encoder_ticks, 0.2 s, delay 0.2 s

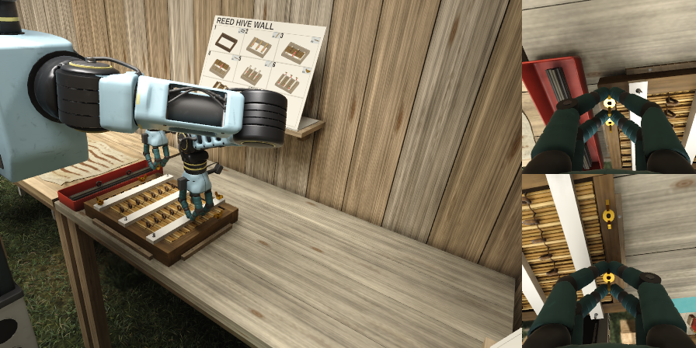R joints 84 50 -115 120 -110 66 -7, 363 -166 98, 1 1 -100, -11 -99 -1, 0, tips 19 -8 130, 19 6 131, -19 7 130, -19 -7 130. L joints 81 35 -108 84 -96 67 -45, 503 173 92, 0 0 -100, -11 -99 0, 0, tips 19 8 130, 19 -7 131, -19 -6 131, -19 8 130. Torso joints 814. Base. Camera -219 -768 633, 74 50 -44, 59 -81 7
3003,2612,734,3418,791,2801,1965,0,19,-8,130,19,6,131,-19,7,130,-19,-7,130,2971,2450,822,3008,961,2808,1537,0,19,8,130,19,-7,131,-19,-6,131,-19,8,130,814,0,0,2048

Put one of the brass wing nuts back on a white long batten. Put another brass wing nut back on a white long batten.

2944,2569,721,3584,664,2871,2377,0,19,4,124,19,-12,121,-19,-9,121,-19,10,121,2974,2379,833,2981,970,2823,1397,0,19,-3,125,19,11,121,-19,12,121,-19,-9,121,813,0,0,2048
